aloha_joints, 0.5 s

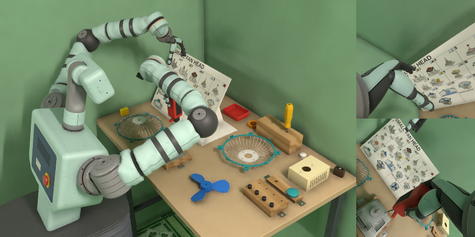R joints 121 43 -62 108 116 -116 117, 493 23 245, 0 0 -100, 98 20 0, 36, tips 12 14 105, 19 63 105, 5 63 105. L joints 139 66 -94 83 -124 103 -148, 632 220 313, 0 0 -100, -94 -34 0, 81, tips 13 10 103, 18 -89 104, 3 -90 105. Torso joints 128. Base. Camera -168 -1111 1006, 43 73 -54, 84 -54 -5
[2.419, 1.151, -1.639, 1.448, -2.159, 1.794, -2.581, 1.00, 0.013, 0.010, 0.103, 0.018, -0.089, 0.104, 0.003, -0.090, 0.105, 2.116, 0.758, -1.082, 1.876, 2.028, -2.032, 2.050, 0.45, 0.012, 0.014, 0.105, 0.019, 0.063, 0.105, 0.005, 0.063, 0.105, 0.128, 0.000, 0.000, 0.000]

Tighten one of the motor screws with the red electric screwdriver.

[2.418, 1.152, -1.639, 1.450, -2.159, 1.794, -2.579, 1.00, 0.013, 0.010, 0.103, 0.018, -0.089, 0.104, 0.003, -0.090, 0.105, 2.041, 0.768, -1.003, 1.891, 1.984, -1.984, 1.872, 0.26, 0.015, 0.046, 0.095, 0.018, 0.048, 0.102, 0.005, 0.047, 0.099, 0.128, 0.000, 0.000, 0.000]
